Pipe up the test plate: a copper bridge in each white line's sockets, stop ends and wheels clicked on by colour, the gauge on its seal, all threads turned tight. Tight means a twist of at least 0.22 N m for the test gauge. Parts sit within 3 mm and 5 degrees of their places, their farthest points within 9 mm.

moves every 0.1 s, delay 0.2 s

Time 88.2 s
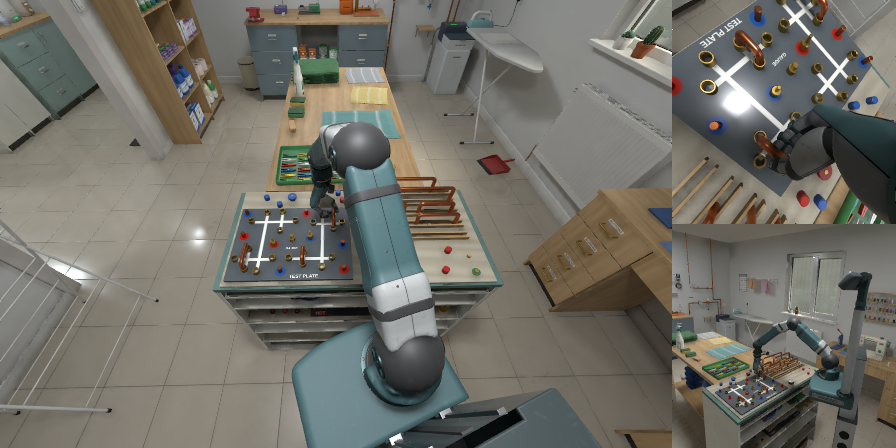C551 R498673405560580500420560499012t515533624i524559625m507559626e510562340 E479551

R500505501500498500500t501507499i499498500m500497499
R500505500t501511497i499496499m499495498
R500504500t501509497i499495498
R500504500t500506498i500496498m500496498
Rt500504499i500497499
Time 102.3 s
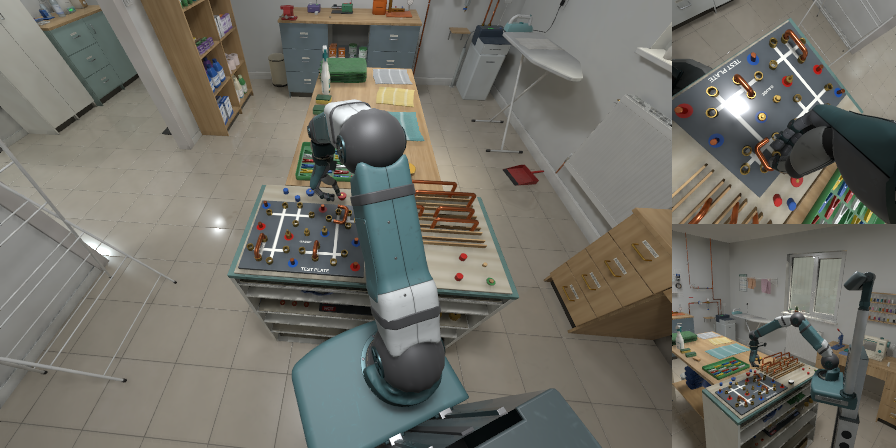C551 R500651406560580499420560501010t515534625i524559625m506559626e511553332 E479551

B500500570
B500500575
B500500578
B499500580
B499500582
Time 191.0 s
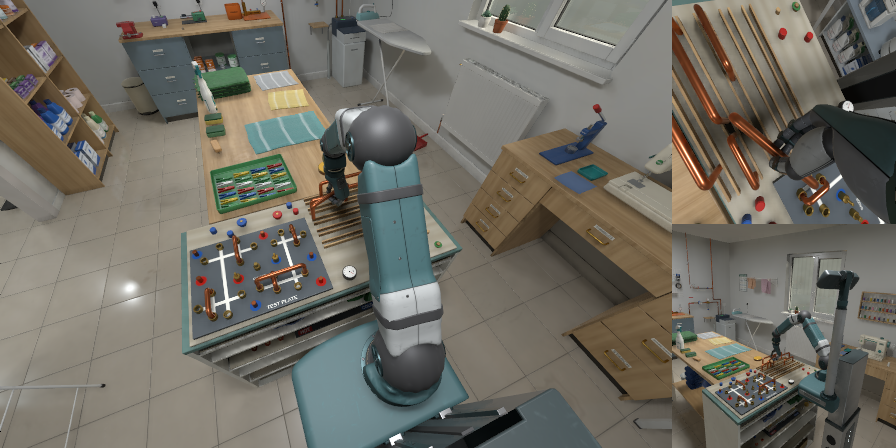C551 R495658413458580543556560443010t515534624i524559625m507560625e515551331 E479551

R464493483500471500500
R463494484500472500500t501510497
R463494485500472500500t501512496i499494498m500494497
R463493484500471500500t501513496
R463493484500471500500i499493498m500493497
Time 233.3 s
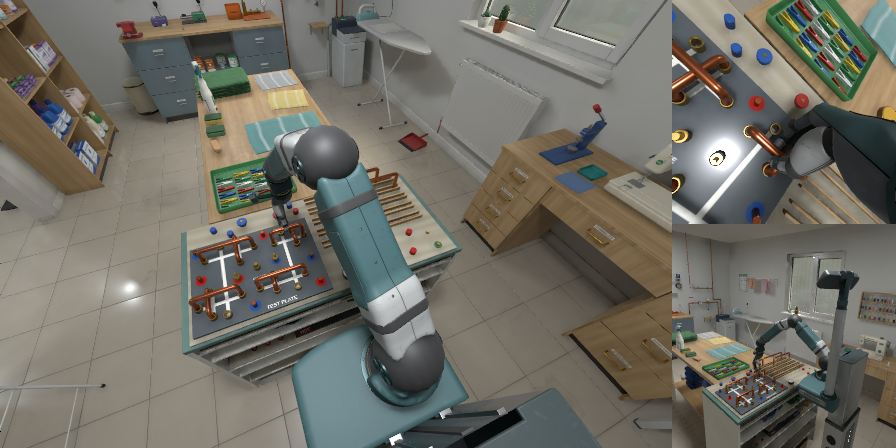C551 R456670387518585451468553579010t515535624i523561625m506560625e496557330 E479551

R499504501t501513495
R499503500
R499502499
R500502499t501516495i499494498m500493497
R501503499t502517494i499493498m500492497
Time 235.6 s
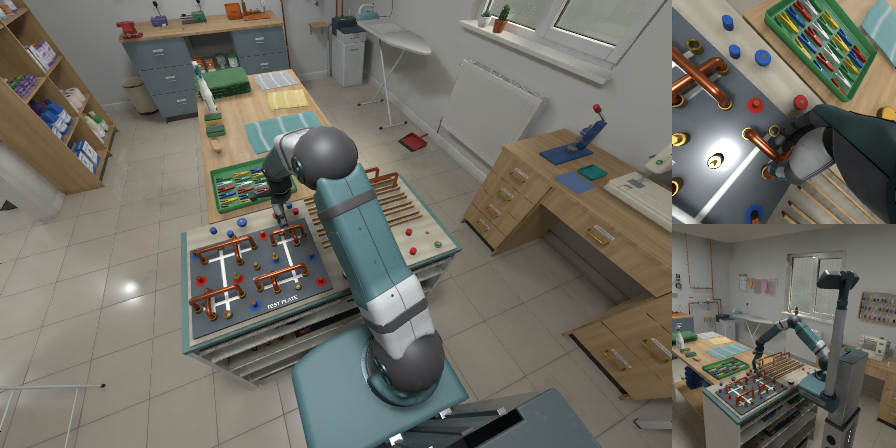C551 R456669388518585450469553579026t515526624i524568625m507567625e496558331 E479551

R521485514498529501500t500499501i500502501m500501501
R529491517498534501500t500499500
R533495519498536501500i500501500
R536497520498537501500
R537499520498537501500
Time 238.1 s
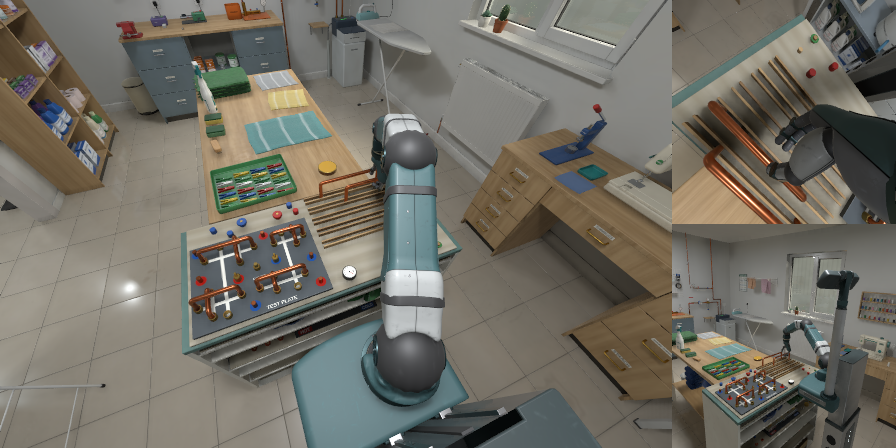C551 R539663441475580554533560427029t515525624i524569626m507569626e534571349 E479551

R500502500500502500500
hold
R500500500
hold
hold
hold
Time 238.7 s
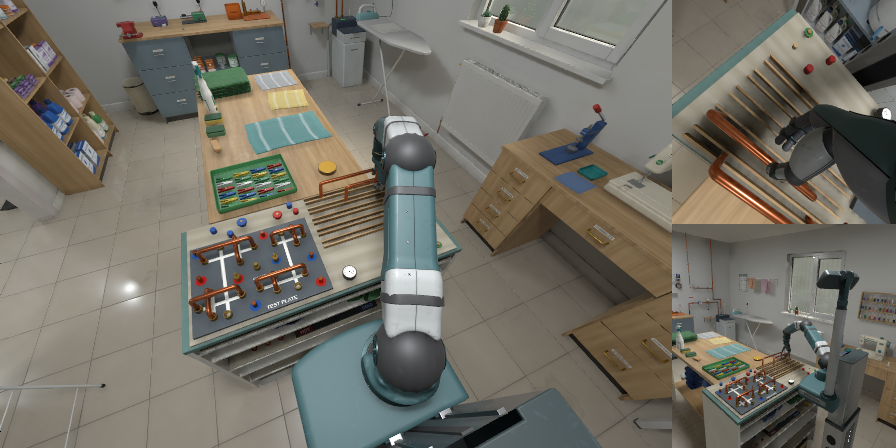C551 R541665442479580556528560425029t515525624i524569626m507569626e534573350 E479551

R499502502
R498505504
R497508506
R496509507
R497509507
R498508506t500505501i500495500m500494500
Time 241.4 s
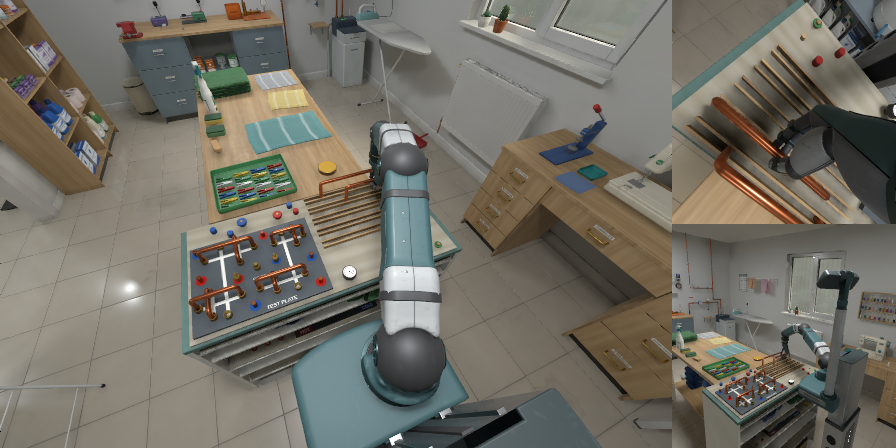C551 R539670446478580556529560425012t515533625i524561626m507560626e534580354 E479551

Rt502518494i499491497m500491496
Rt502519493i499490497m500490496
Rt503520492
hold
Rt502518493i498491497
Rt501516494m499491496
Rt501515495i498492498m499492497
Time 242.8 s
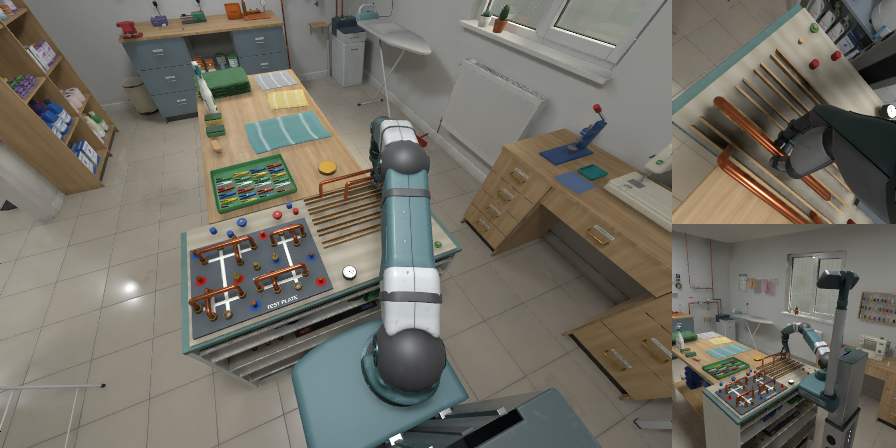C551 R539665446478580556529560425010t515536624i523561625m506561625e533578352 E479551

R476482474500487500500t502517493i499491497m500491496
R469486467500485500500t501517494
R466489464500484500500t501515494i499492497m499492496
R466490463499483500500t501514495
R466491464499483500500m499492497
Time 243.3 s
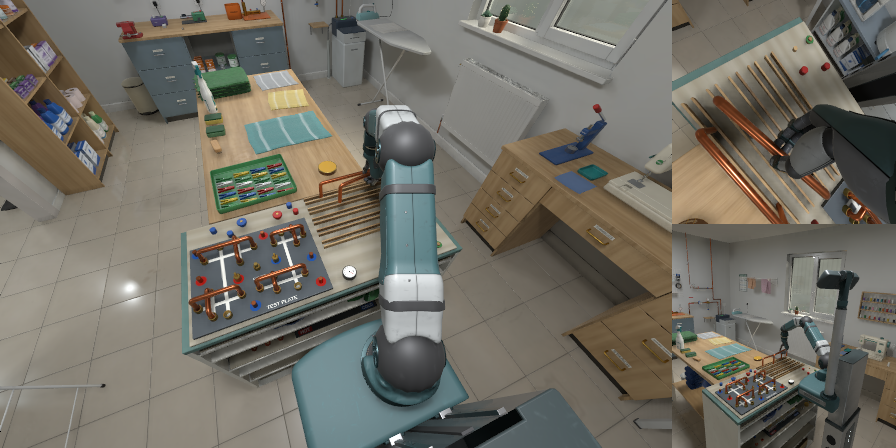C551 R528655435468580551543560433010t515536624i524561625m507561625e529562343 E479551

R465492464499483500500t502515495
R465492464500482500500t502516494m499492496
R466492464500482500500
R467493465499482500500
R468493466499482500500t502517494i498491497
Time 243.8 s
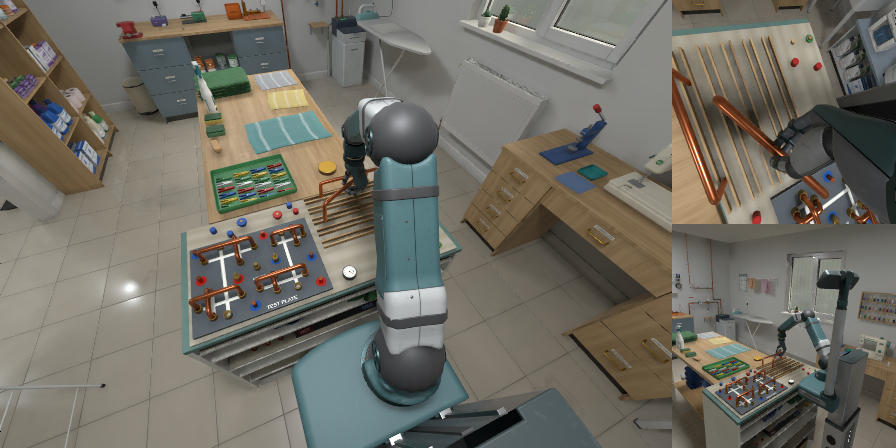C551 R509651415453580538562560450010t515536624i524561625m506561625e522548330 E479551

R468493468500483500500t502518493m500491496
R468492468500483500500i498490497
R469492468499482500500
R470493469499482500500
R470494470500482500500
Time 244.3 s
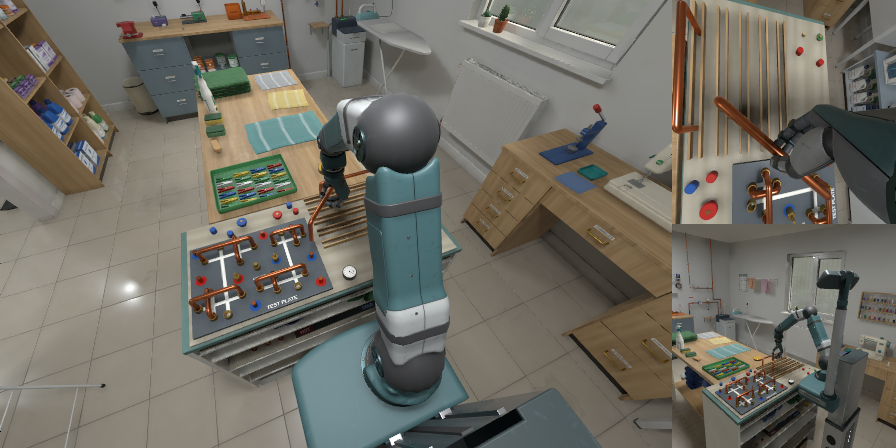C551 R490647397444580522575560472010t515536624i524561625m506561625e517540318 E479551

R471495471500482500500
R472497472500483500500
R473500473499483500500
R474503474499482500500t501517494i499491497m500491497
R477508477500483500500
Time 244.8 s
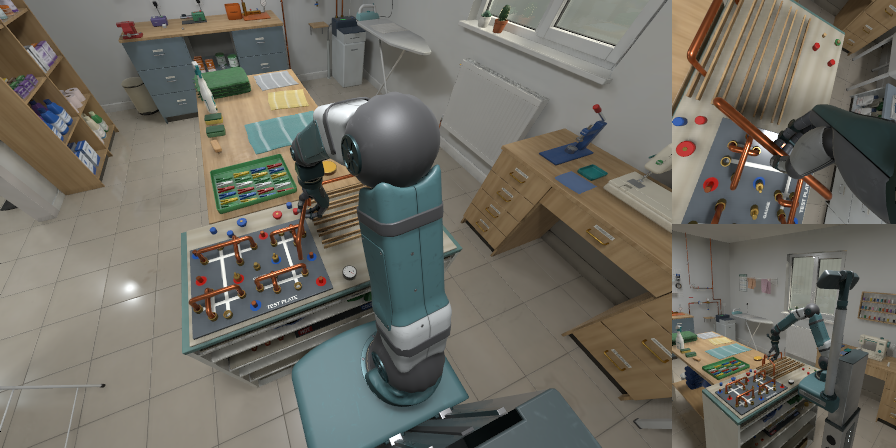C551 R474644380440580502580560497010t515536624i524561625m506561625e513537309 E479551

R480513480500484500500
R484518485500486500500t501516494m499491496
R489521490500489500500t501514495i498492497m499492496
R494521494500492500500
R497518497500495500500t501513496i499493498
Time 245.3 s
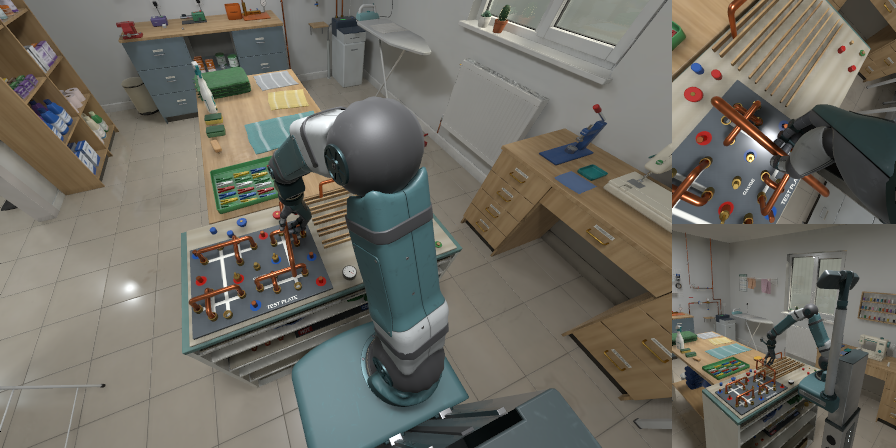C551 R462650368442580484577560521010t515536624i524561625m507561626e509537307 E479551

R499512500500497500500t502514495
R500506500t502515495i499492498
R501502500
hold
Rt501514495i499493497m499493497
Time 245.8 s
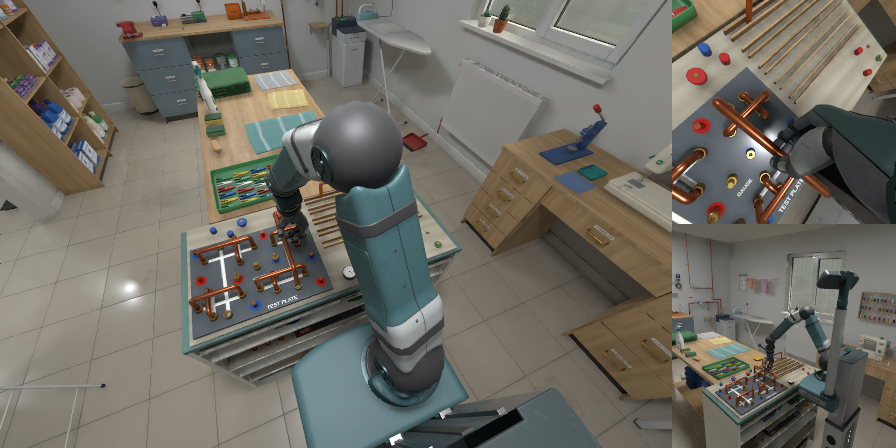C551 R460658366444580478575560528010t515536624i524561625m507561625e505540311 E479551

Rt501513495
Rt501512496
Rt501514495
Rt502517494i498492497m500491496
Rt502518493i498491497
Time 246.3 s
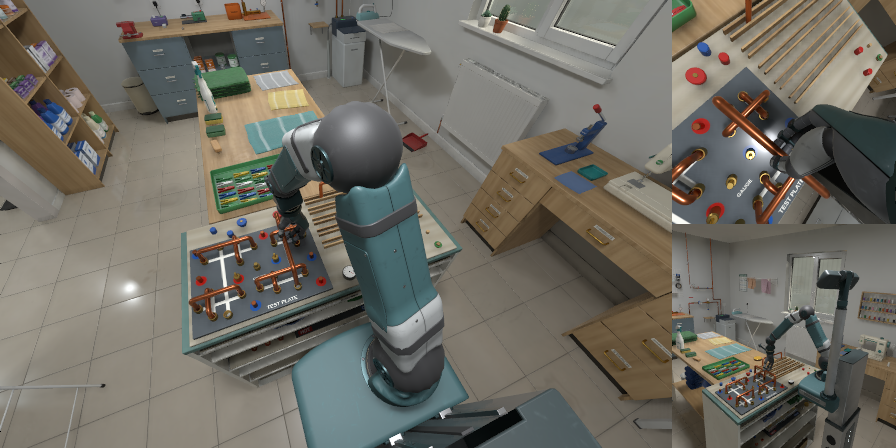C551 R460658366444580478575560528010t515536624i524561625m506561625e505540311 E479551

hold
hold
R500503501
R500506501
R500507501
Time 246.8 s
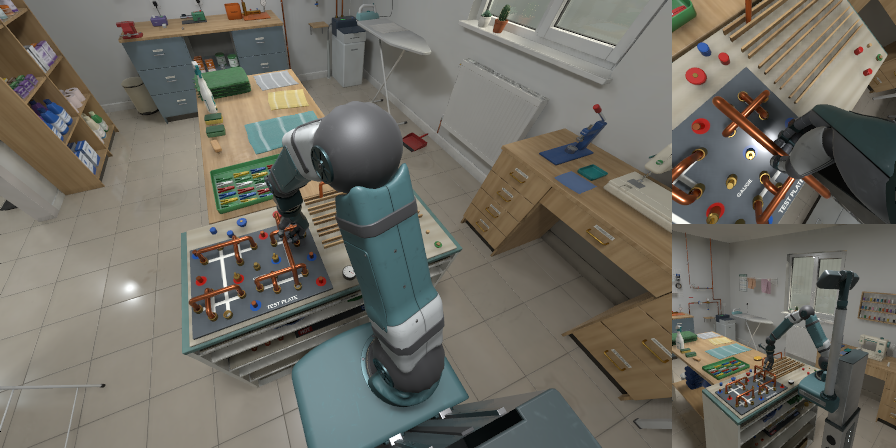C551 R460658366444580478575560528010t515536624i524561625m507561625e505540311 E479551

R500507500
R500506500m499490496
R500504500
R500503500
R501502499
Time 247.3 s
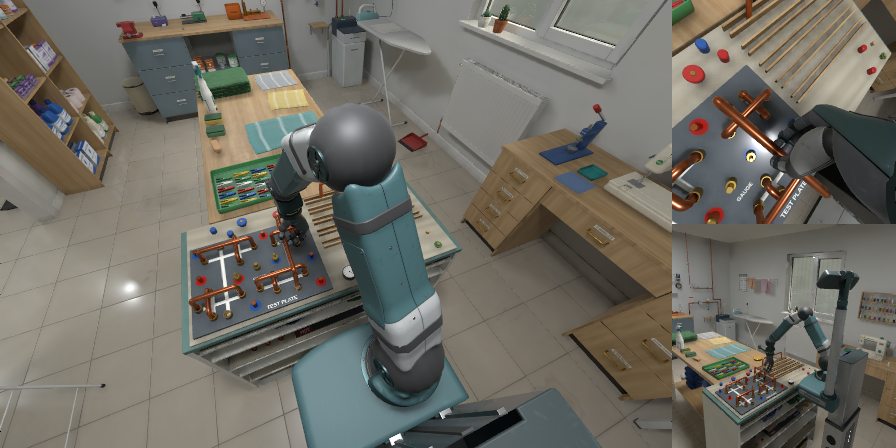C551 R460662366444580478575560528010t515536624i524561625m507561625e504541313 E479551

hold
R502500499
R502500500
R502500501499501500500
R500501502
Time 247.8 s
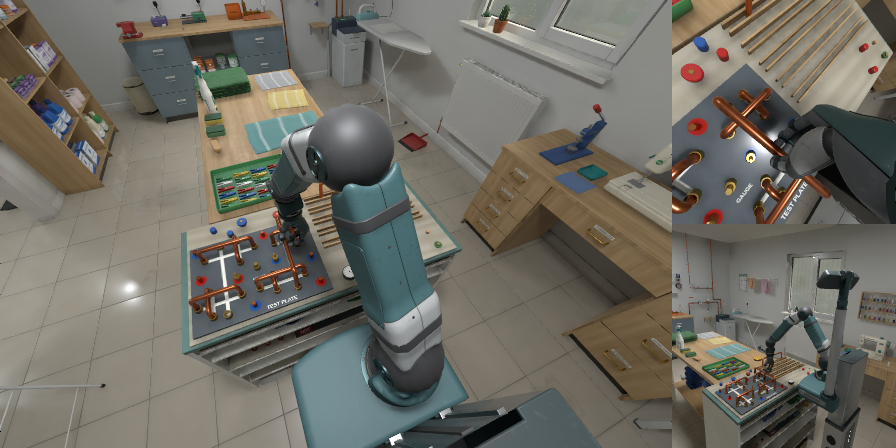C551 R460663366444580478575560528010t515536624i524561625m506561625e504541313 E479551

R499501501500500500500
R498500500
hold
R500500499
R501500499
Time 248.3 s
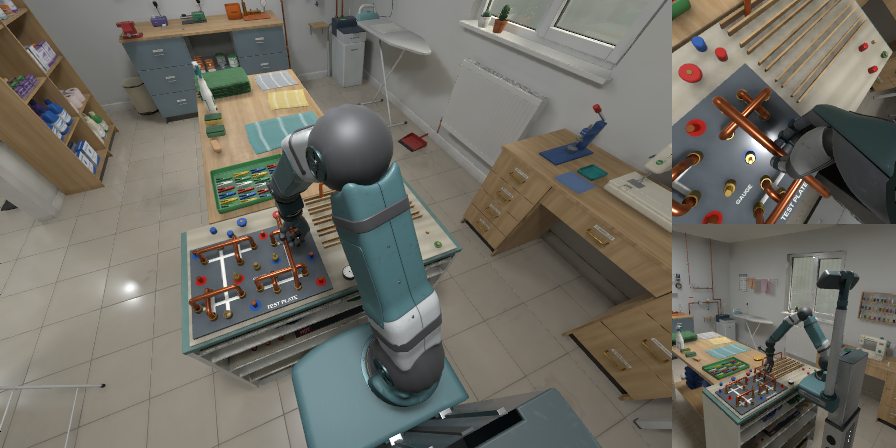C551 R460663366444580478575560527009t515536624i524561625m506561625e504542314 E479551

R502500500
R502500501
R500500502
hold
R499501500
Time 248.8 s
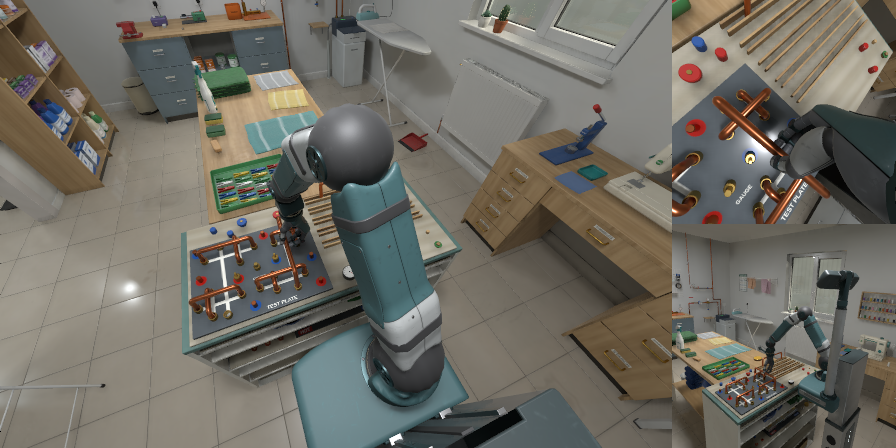C551 R461664366444580478575560527009t515536624i524561625m506561625e504542314 E479551

hold
R500501500
hold
R500500500
hold
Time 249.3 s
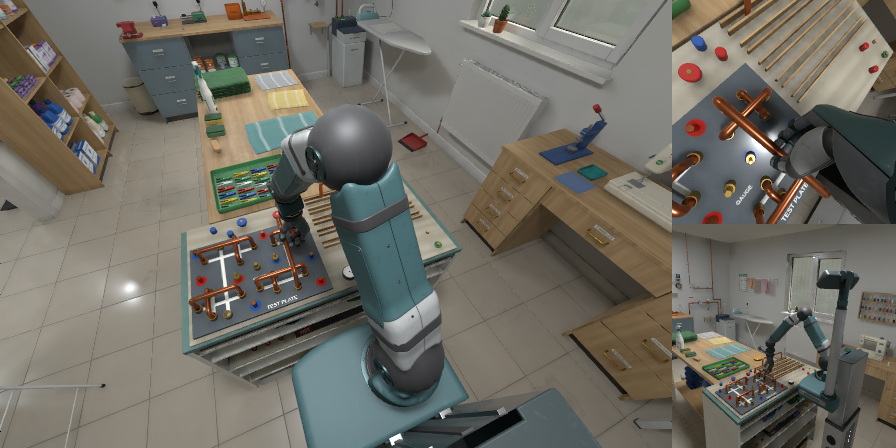C551 R460664366444580478575560527009t515536624i524561625m506561625e503542314 E479551

hold
R498500499
R497499499500499500500
R498500499
R500500499
R501500500
R501500501
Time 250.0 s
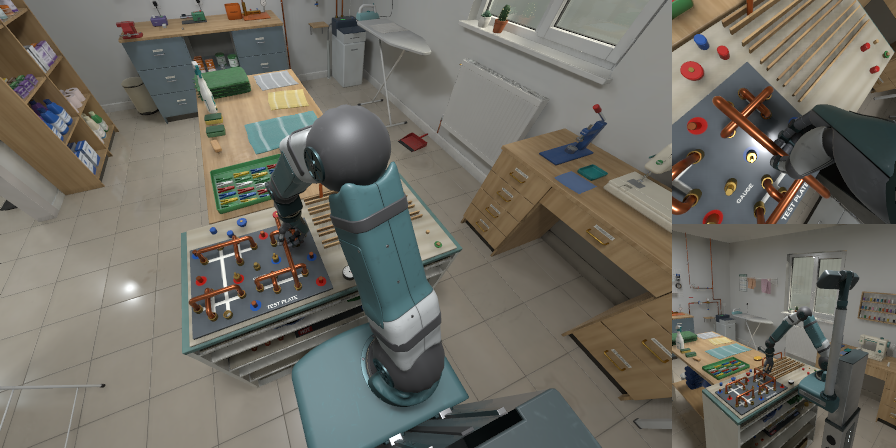C551 R460664366444580478575560528009t515536624i524561625m506561625e503542314 E479551

R501501501
R500501501
R499501500
hold
R500501500
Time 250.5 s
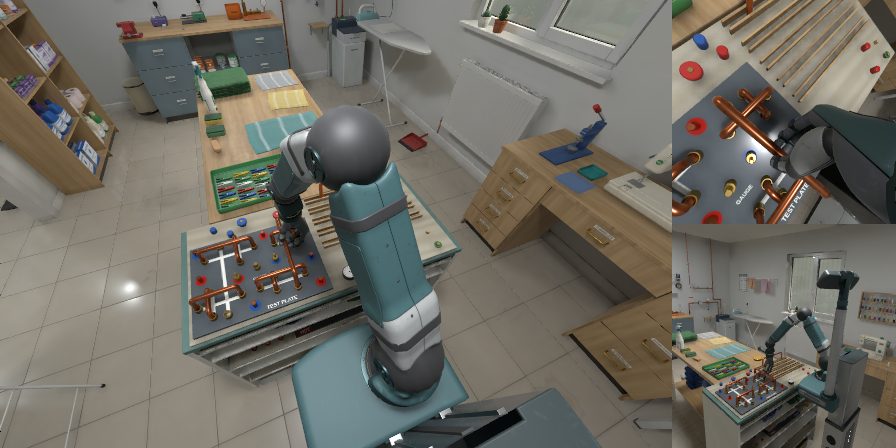C551 R460665366444580478575560528009t515536624i524561625m506561625e503542315 E479551

R500501500
R500501500
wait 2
R500501500
hold
R500502500
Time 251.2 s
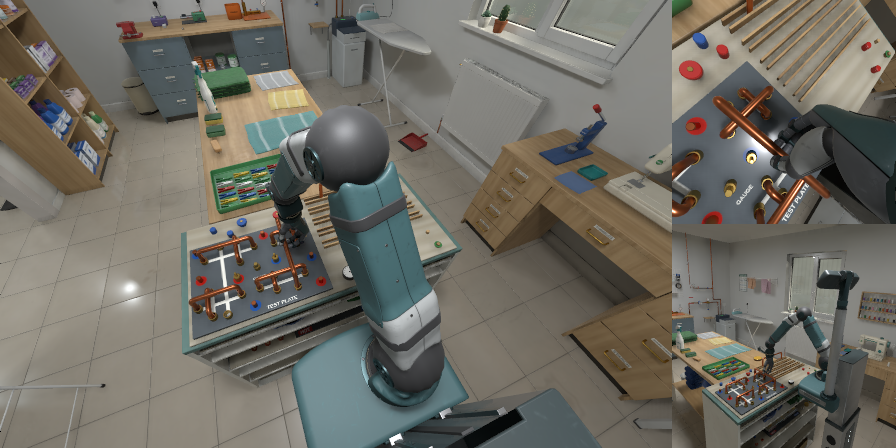C551 R460665366444580478575560528009t515536624i524561625m506561625e503542315 E479551

R501503500
R501503500
R501502500
R500502501
hold
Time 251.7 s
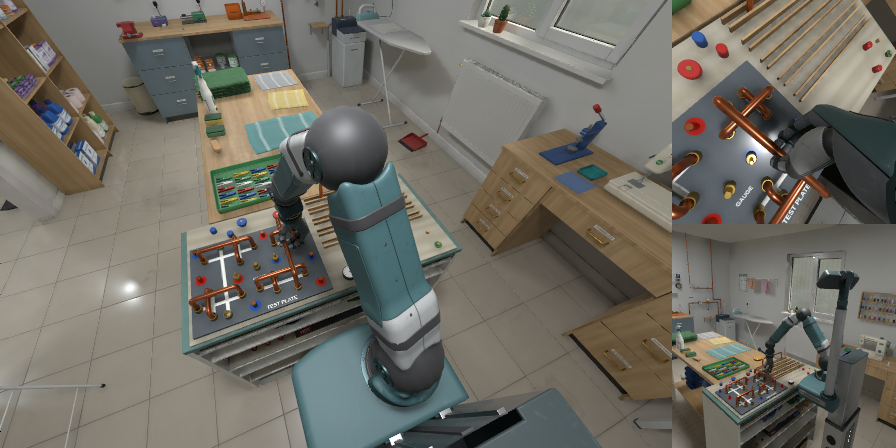C551 R460666366444580478575560528009t515536624i524561625m506561625e503543315 E479551

R499502500
hold
hold
R500502500
hold
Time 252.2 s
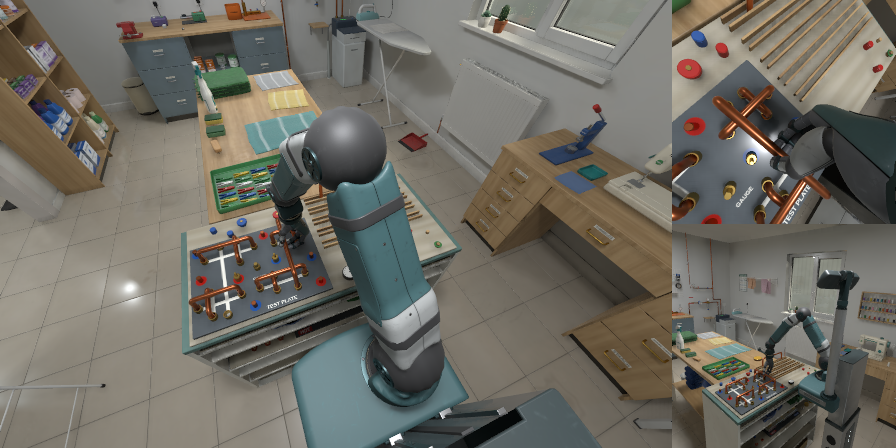C551 R460667366444580478575560528009t515536624i523560625m506560625e502543316 E479551

hold
R500501500t501510497i500496499m500496498
R500500500t500501500i500501500m500500501
Rt500498500i500502500m500502500
Rt500500499i500501500m500501500
R500499500t500498500i500502500m500502500
R502497501t500496500i500504500m500504500
R504494502t500493500i500506500m500506499
R507491503500501500500m500505500
R512486509500505500500t501497500
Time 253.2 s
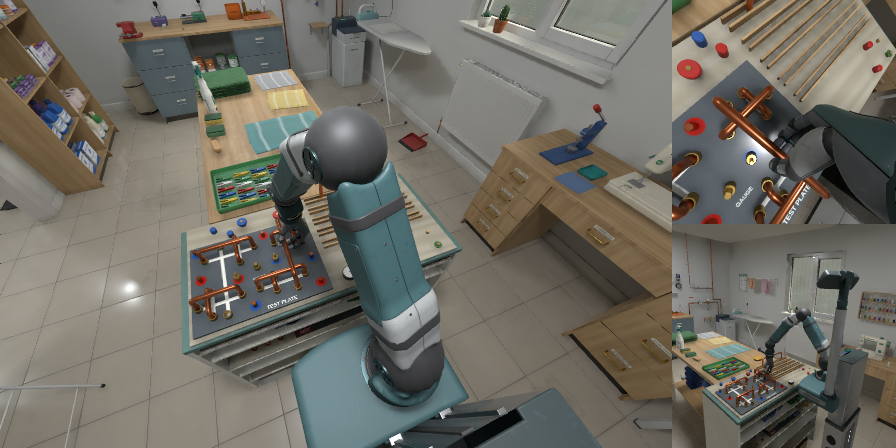C551 R460666366444580478575560528017t514532624i524563625m506563625e503543315 E479551

R517482517500511500500t501498501i500502501m500502501
R526487532500521500500m500501500
R533495545500530500500i500501500
R537500554500534500500
R538502556500534500500
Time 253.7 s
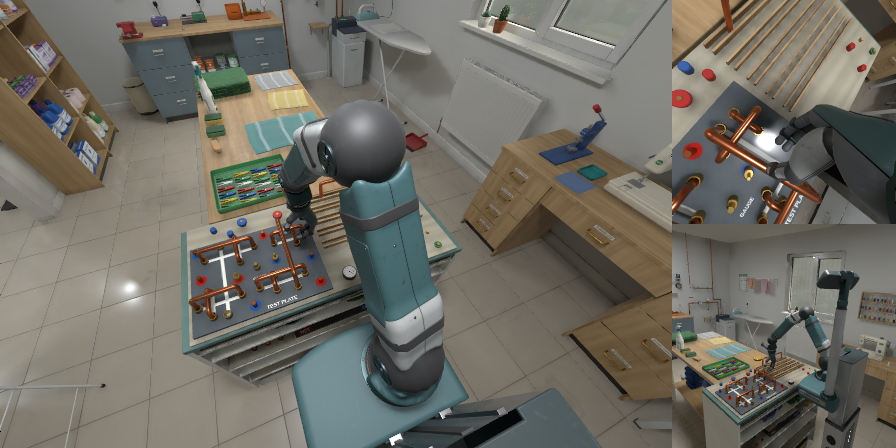C551 R468659375441580488579560515028t515525625i524569626m506568626e508541315 E479551

R538502556500533500500
R538502556501532500500
R537502556501532500500
R537502556501531500500
R537503557501530500500
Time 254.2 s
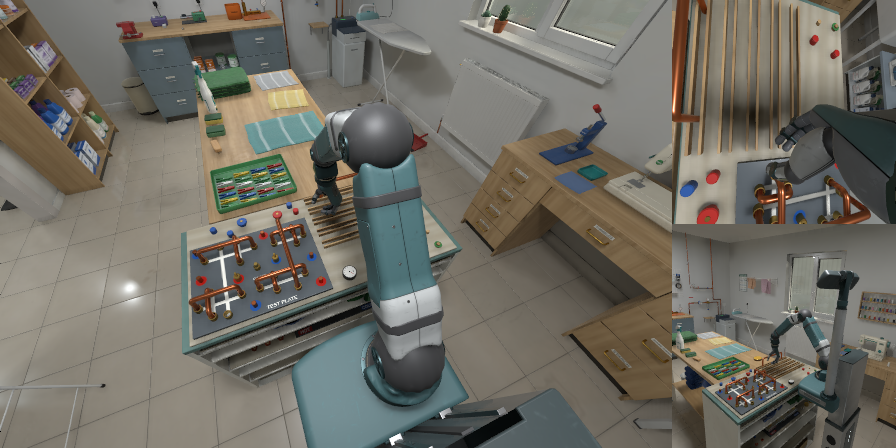C551 R487660402444580520575560471029t515525625i524569625m506569625e514549329 E479551

R536503557501529500500
R534504554501528500500
R531504549501525500500
R523505538501520500500
R516506527501514500500
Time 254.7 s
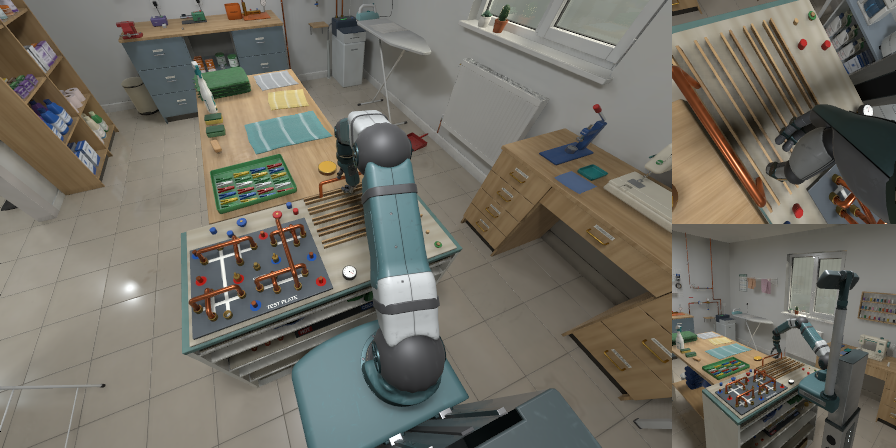C551 R509661436466580549545560433029t515525625i524569625m506569625e521567346 E479551

R508505515501508500500
R504504506501504500500
R501502501501502500500
R500501500
hold
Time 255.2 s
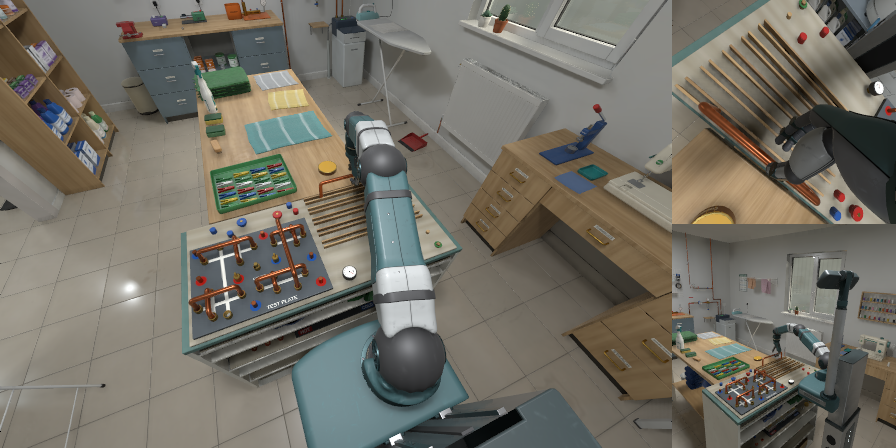C551 R518664448479580556529560425029t515525625i524569625m506569625e523581354 E479551

hold
hold
R499502502
R498505504
R497508506
R497509507
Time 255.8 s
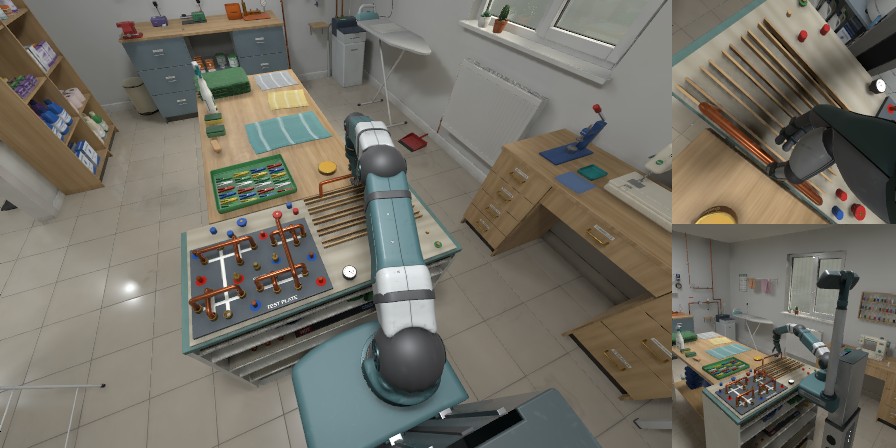C551 R518665449479580556528560425029t515525625i524569625m506569625e523582354 E479551

R497509507
R498508506t500507500i500495500m500495500
R499506505i500490500
R499504503t500506499i500493500m500495500
Rt500505500i500495500m500495500
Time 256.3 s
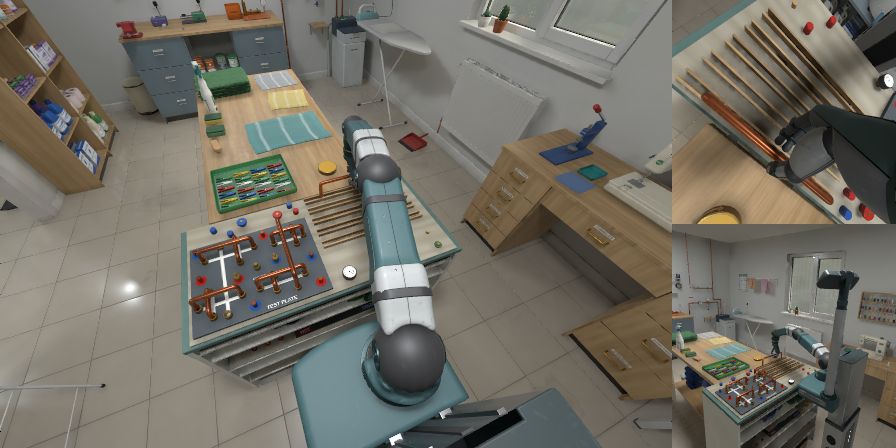C551 R516669452479580556528560425023t515528625i524566625m506566625e523589357 E479551

Rt500502500i500499500m500498500
Rt501514495i499493497m500494497
Rt503527488i498487495m499489494
Rt503528487i497485494m499488494
Rt503526489
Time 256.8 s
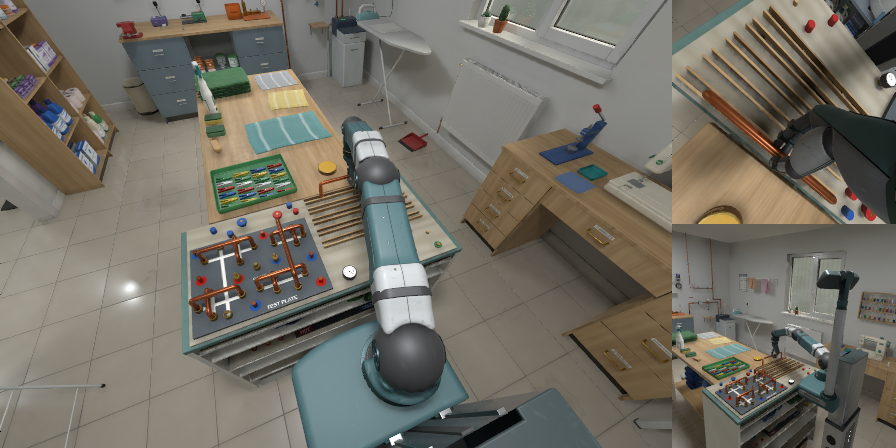C551 R516670453479580556528560425010t515535624i524560625m507560624e522591357 E479551

R500499500t503524490
R500496500
R500492500t503522490i498486495m499489495
R500486500t503521492i498487496m500490496
R500480500500499500500t502520492m500491496
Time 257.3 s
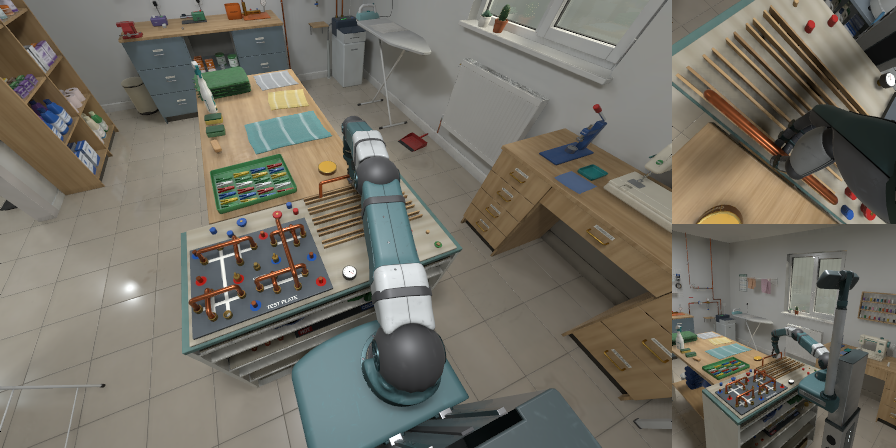C551 R516669453479580556528560425009t515536623i523560625m506560624e522591357 E479551

R500473499500498500500t502519492i499488495
R499469498500497500500t501517494i499488496m499492497
R496463495500496500500t502516494i499490496
R492458492500494500500
R484458484500491500500t502515495i498491497m500492497
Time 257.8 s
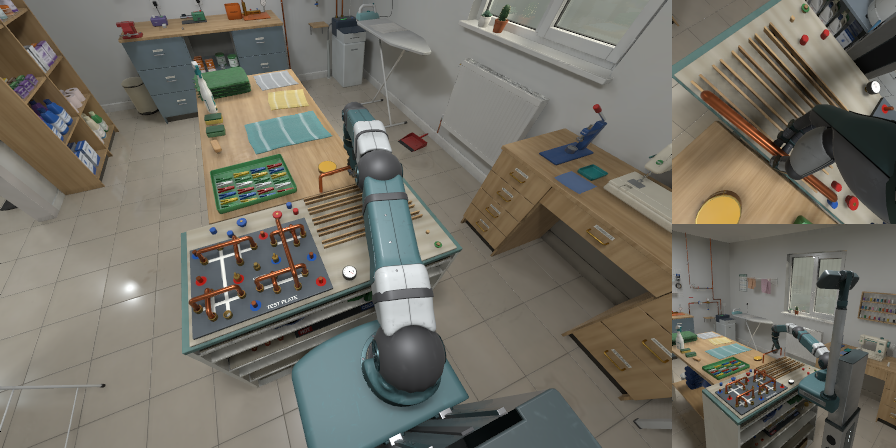C551 R516657452477580556530560426010t515536624i524560625m506561625e523586356 E479551

R477463476500489500500
R470472469500488500500t502516494
R467481465499487500500
R465490463499487500500t502515495m499493497
R464496463499487500500
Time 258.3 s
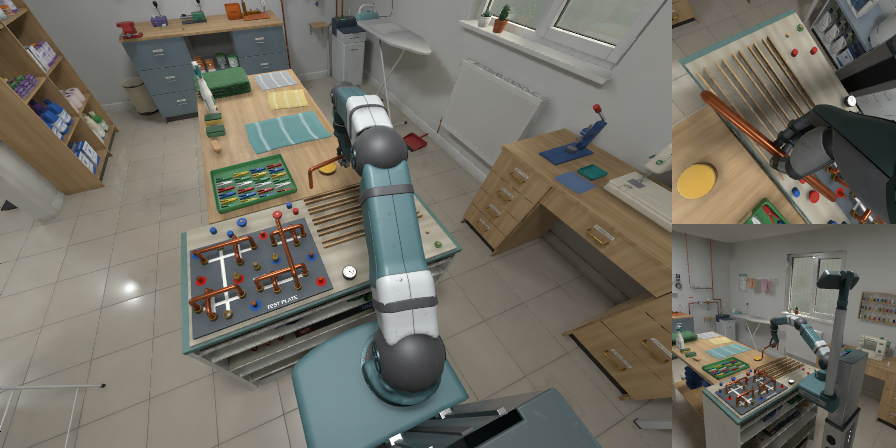C551 R506639443468579552542561432010t515535624i524560625m507560625e519567346 E479551

R463500463500487500500
R463501463500486500500
R463501462499486500500
R464501463499486500500
R464502463500486500500
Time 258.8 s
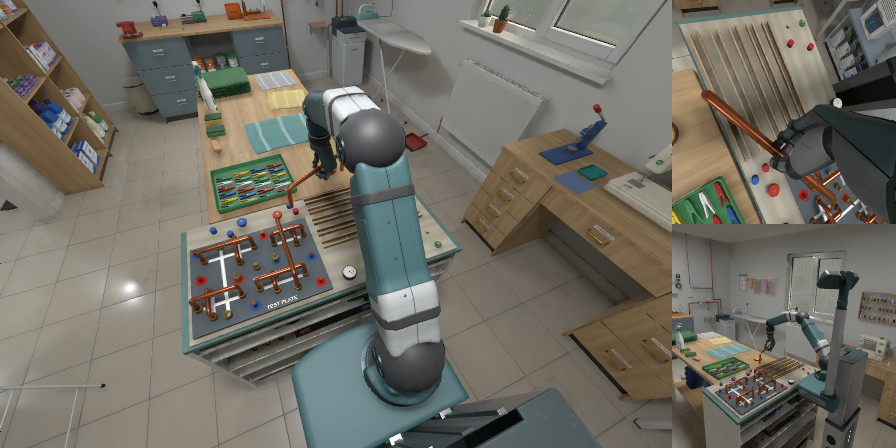C551 R484637421456580541558560446010t515535624i524560625m506560625e513552332 E479551

R463502463500486500500
R463501463499485500500
R463501463499485500500
R463501463500485500500
R464501463500484500500
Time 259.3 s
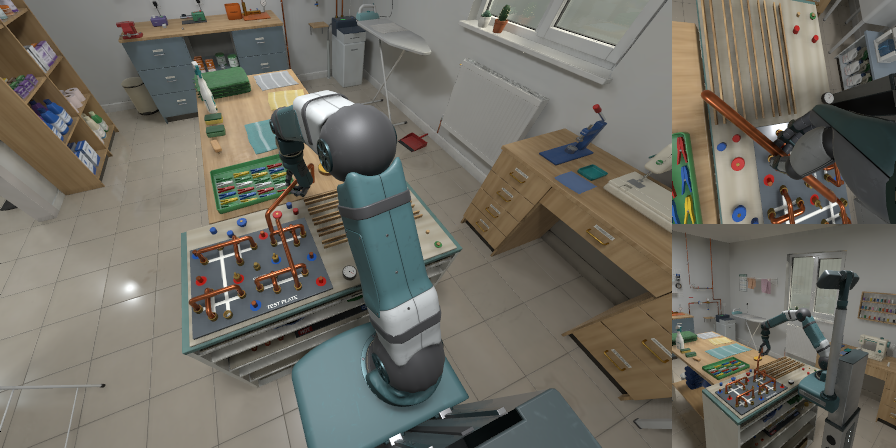C551 R463638401447580528571560463010t515535624i524560625m506560625e507545321 E479551

R464501464500484500500
R463501464500484500500
R463501464500484500500
R463501463500484500500
R463501464500484500500
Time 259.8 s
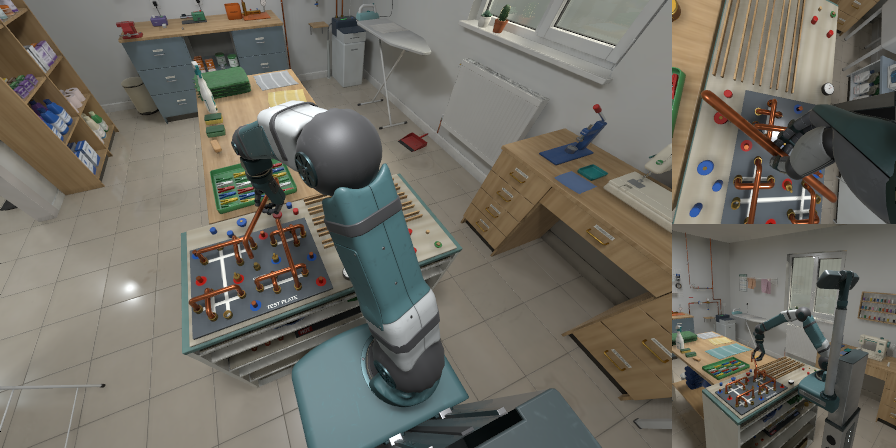C551 R442639381441580512578560485010t515535624i524560625m506560625e501542313 E479551

R463502464500484500500
R463505464500484500500
R463508465500484500500
R466514467500484500500
R470520471500485500500
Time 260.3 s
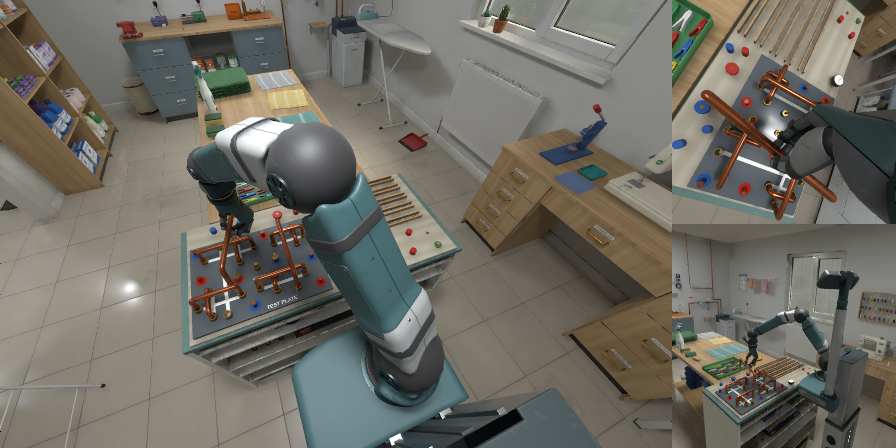C551 R422641361440580494579560508010t515535624i524560625m506560625e493543307 E479551

R477525478500488500500
R485526486500491500500
R492524492500494500500
R497519497500497500500
R500512499
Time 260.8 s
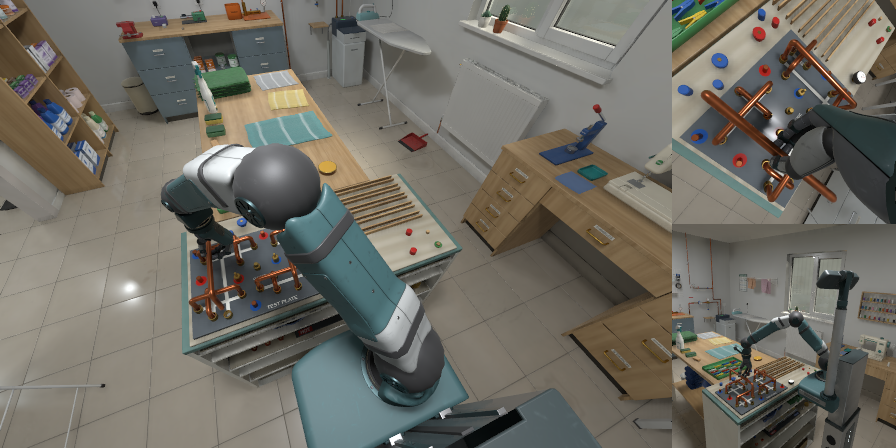C551 R409653348444580480576560526010t515535624i524560625m506560625e483548306 E479551

R500507499
hold
R501501500500499500500
hold
hold
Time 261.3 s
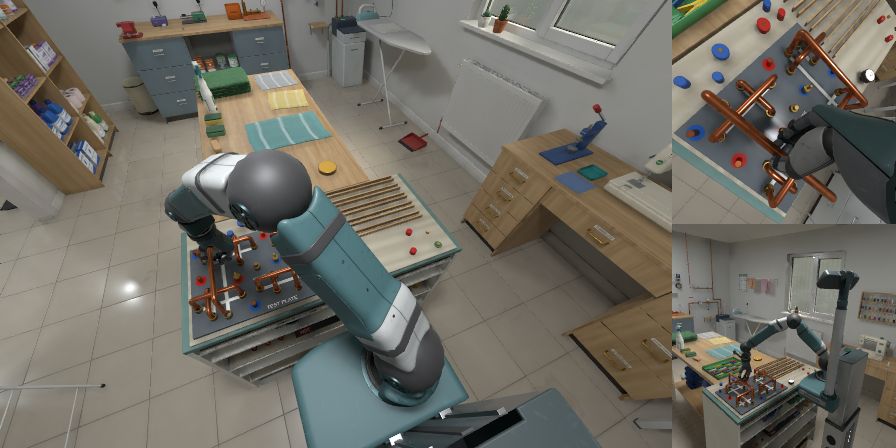C551 R408658347444580479575560527010t515535624i524560625m506560625e480551307 E479551

hold
R500499500
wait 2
R500502500500501500500
R499505501
R499507501500501499500
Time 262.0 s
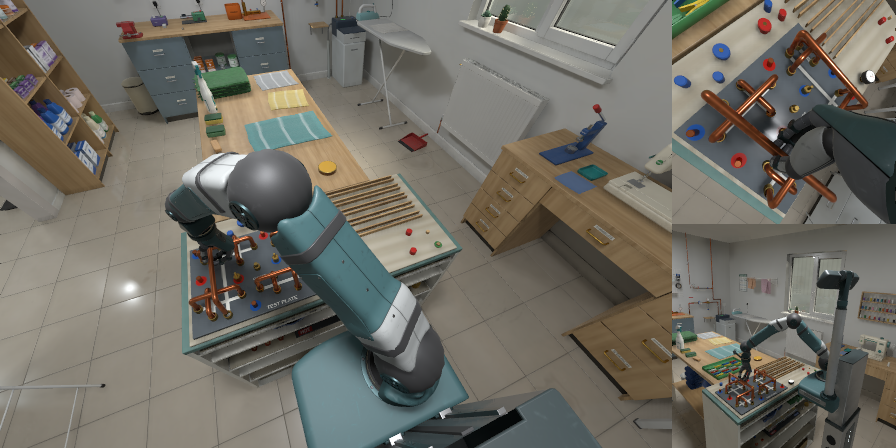C551 R408658348444580479575560528010t515535624i524560625m506560625e480551307 E479551

R500507500
R501506500500500500500
R501504500
R501503500
R500502500t502514495i498490496
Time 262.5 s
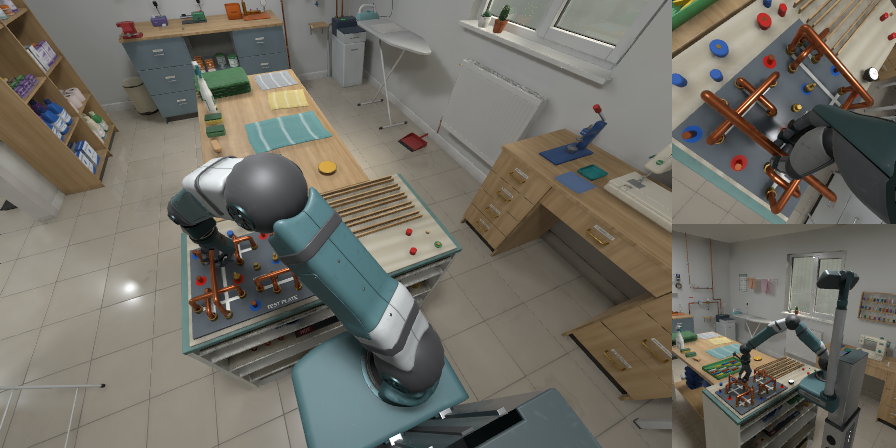C551 R408662348444580479576560527010t515535624i524560625m506560625e479553308 E479551

R501501499
R502500499
R502500500t503515494m500492496
R501500502t503517494i499489496
R500500502
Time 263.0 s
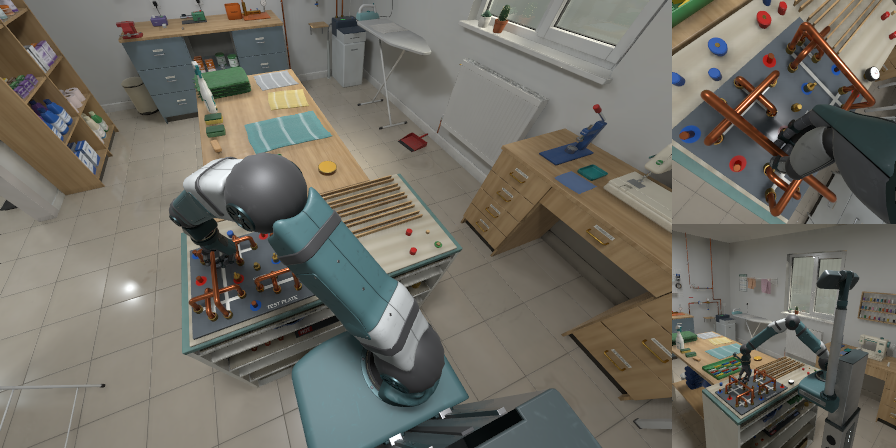C551 R409663348444580479576560527010t515535624i523559625m506560625e478553308 E479551

R499500501t503519493m499491496
R499500500m499492496
R499500499t502518493i497489496
R500500498
R502500499
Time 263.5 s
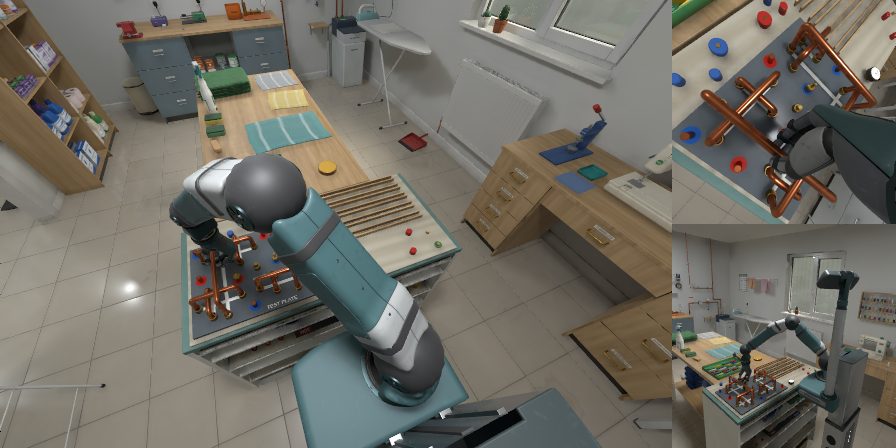C551 R408663348444580479576560527009t515535624i524559625m507560624e478553308 E479551

R503500500
R502500501t503520493i498488496m499491496
R500500502
R499500502
R499501501
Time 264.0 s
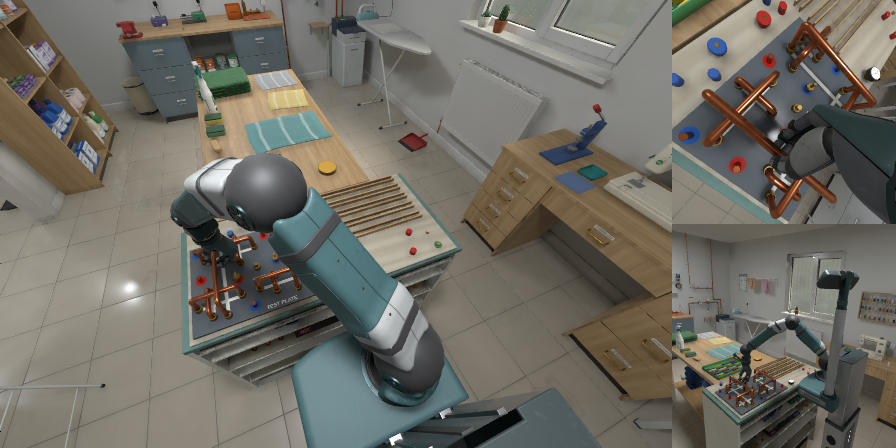C551 R409663348444580479576560527009t515535624i523559625m506560624e478553308 E479551

R500501499t503518494i499489496m500492497
R500501499
Rt503516494i499490496m500493497
Rt502515494i498491496m499494497
Rt502514496i498492497m499495498
Rt502513496
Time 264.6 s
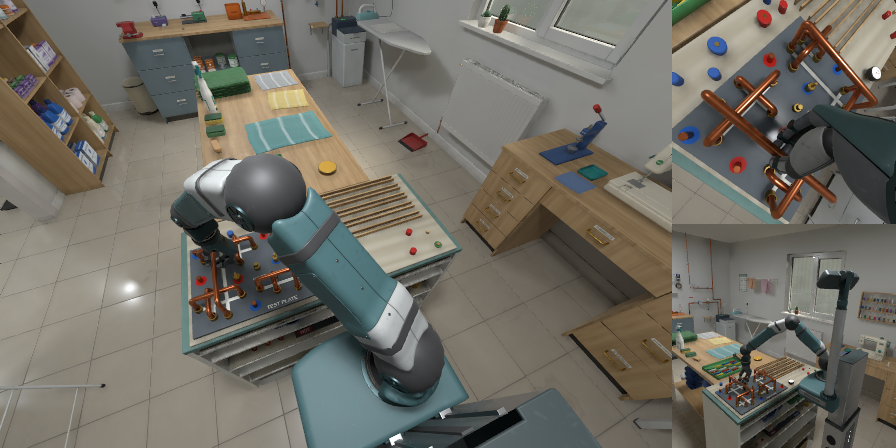C551 R409664348444580479576560527010t515535624i524559625m506560625e478554308 E479551

R500501500t502517494i498490496m500493497
R499502499
R500502499t502516494
R501502499
R501503500
R501503500
R501503500t502518493i498489496
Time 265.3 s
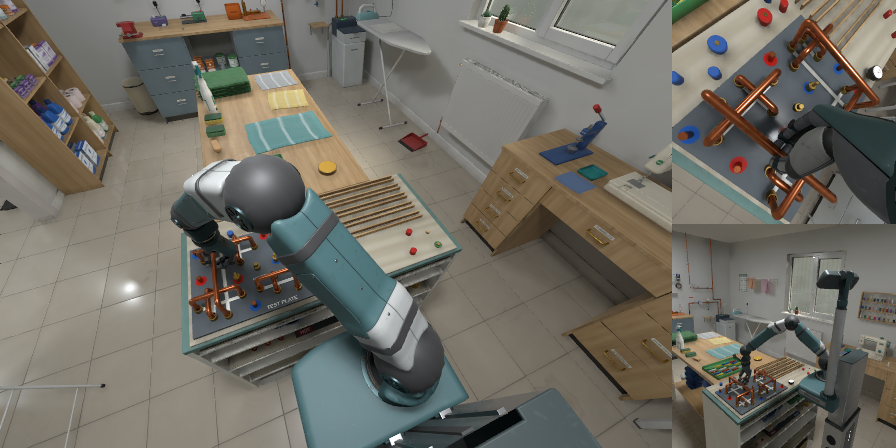C551 R408665348444580479576560527010t515535624i523559625m506560625e478554308 E479551

R500502500m499492496
Rt502519493
R500501500t503519493
R500501499t503520493i499488496
R501501499
